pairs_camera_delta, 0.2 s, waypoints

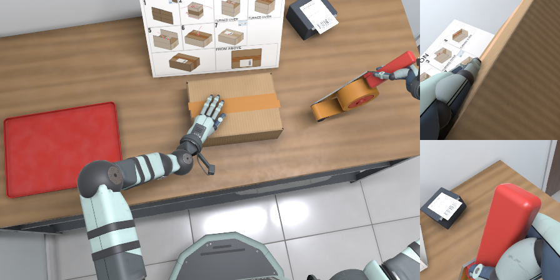R 456 -185 1061, -78 -14 60, 58 -52 63, 14, tips 12 22 103, 15 47 104, 3 50 105, -10 44 101. L -1 -48 1219, 17 -15 97, -39 90 21, 24, tips 43 -88 62, 23 -120 81, 4 -129 85, -15 -122 82. Base. Camera 1222, 1 -26 -97

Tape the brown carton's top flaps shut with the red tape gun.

R: position x=-3 y=-2 z=+19 rotation rx=-3.4 ry=-6.9 rz=+10.4 grip=-14 thumb thumb_x=+0 thumb_y=+26 thumb_z=-10 index index_x=+2 index_y=-16 index_z=-7 middle middle_x=+1 middle_y=-13 middle_z=-7 ring ring_x=+1 ring_y=-2 ring_z=-1 | L: position x=-2 y=+6 z=+10 rotation rx=-2.2 ry=-1.1 rz=+0.6 grip=-14 thumb thumb_x=-1 thumb_y=+0 thumb_z=+0 index index_x=-1 index_y=+6 index_z=+7 middle middle_x=+0 middle_y=+7 middle_z=+7 ring ring_x=+1 ring_y=+3 ring_z=+4 | base forward=+0 left=+0 turn_left=+0.0
